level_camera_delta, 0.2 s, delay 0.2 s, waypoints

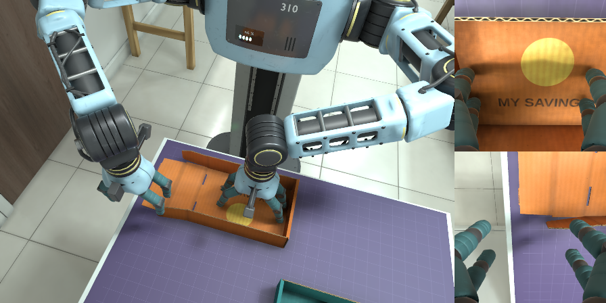R -145 593 321, 2 99 10, 96 0 -27, 81, tips 19 -48 131, 19 49 132, -19 49 131, -19 -49 131. L 84 655 341, 0 100 1, -96 0 27, 112, tips 19 66 131, 19 -66 131, -19 -66 131, -19 66 131. Base. Camera 677, 4 81 59, 100 -5 0

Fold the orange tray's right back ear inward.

R499500500499500500495t500502500i500498500m500498500r500502500 L500513500500500500499t500500500i500500500r500500500 B500500499
